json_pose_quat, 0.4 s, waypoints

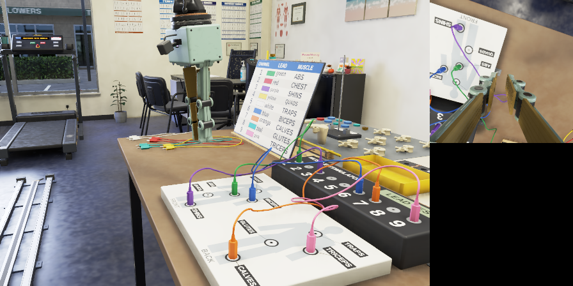R 710 -321 927, 9 2 -100, -17 99 0, 21. Base. Camera 454 -1122 1117, 33 91 -25, 94 -34 0
{"arm": {"position": [0.710, -0.321, 0.927], "rotation": [0.046, -0.084, 0.995, 0.006], "gripper": 0.021}, "base": [0.000, 0.000, 0.000]}

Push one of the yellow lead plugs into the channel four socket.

{"arm": {"position": [0.721, -0.168, 0.909], "rotation": [-0.155, -0.077, 0.985, -0.012]}}
